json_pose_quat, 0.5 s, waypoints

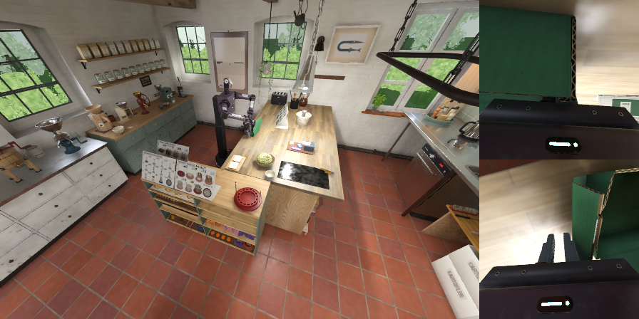R 444 -294 47, 16 18 -97, 22 95 21, 15. L 518 -29 25, 67 -16 -73, 23 97 0, 9. Base. Camera 861 -2190 1226, -22 74 -64, 96 27 -2
{"right": {"position": [0.444, -0.294, 0.047], "rotation": [0.069, 0.120, 0.985, 0.099], "gripper": 0.015}, "left": {"position": [0.518, -0.029, 0.025], "rotation": [0.367, 0.107, 0.923, -0.042], "gripper": 0.009}, "base": [0.000, 0.000, 0.000]}

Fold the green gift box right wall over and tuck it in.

{"right": {"position": [0.454, -0.265, 0.065], "rotation": [0.070, 0.119, 0.986, 0.095], "gripper": 0.035}, "left": {"position": [0.519, -0.029, 0.016], "rotation": [0.381, 0.105, 0.918, -0.042], "gripper": 0.000}}
